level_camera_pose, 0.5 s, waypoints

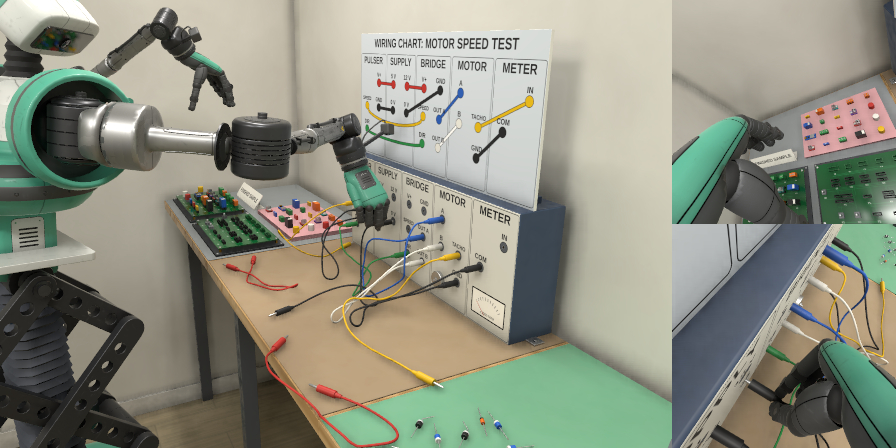R 84 391 1206, 5 91 41, 46 34 -82, 0, tips 15 37 125, 16 56 126, 6 44 74, -10 40 66, -22 39 59. L -320 157 1490, 0 100 0, -70 0 -71, 96, tips 15 12 123, 21 -106 124, 4 -106 125, -13 -107 122, -28 -104 102. Base. Camera 510, 0 31 95, 100 1 0
R521598552505591541546534418000t500500500i500500500m500500500r500500500l500500500 L420539622500600500430500429096t500500500i500500500m500500500r500500500l500500500 B500500500

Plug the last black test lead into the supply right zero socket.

R522597552t503530487i506468484m500500497r500500497l501500497
